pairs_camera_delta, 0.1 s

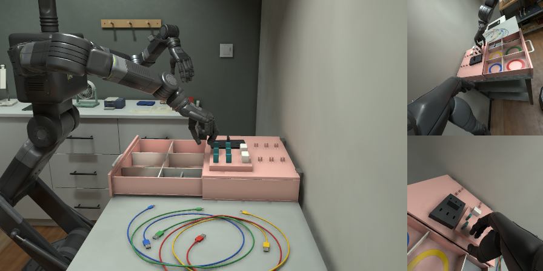R 1 17 1169, 10 95 30, 99 -8 -7, 19, tips 15 30 124, 24 63 125, 7 64 125, -10 40 66, -21 39 60. L -114 -260 1580, 0 95 31, -53 -26 81, 96, tips 15 12 123, 21 -106 124, 4 -106 125, -13 -107 122, -28 -104 102. Base. Camera 1324, 0 -95 -31

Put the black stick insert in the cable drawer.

R: position x=+37 y=-23 z=+34 rotation rx=+0.0 ry=-2.3 rz=-1.0 grip=+1 thumb thumb_x=+0 thumb_y=-1 thumb_z=+1 index index_x=+0 index_y=+0 index_z=+0 middle middle_x=+0 middle_y=-1 middle_z=+0 ring ring_x=+0 ring_y=+0 ring_z=+0 little little_x=+0 little_y=+0 little_z=+0 | L: position x=-1 y=+0 z=+0 | base forward=+0 left=+0 turn_left=+0.0
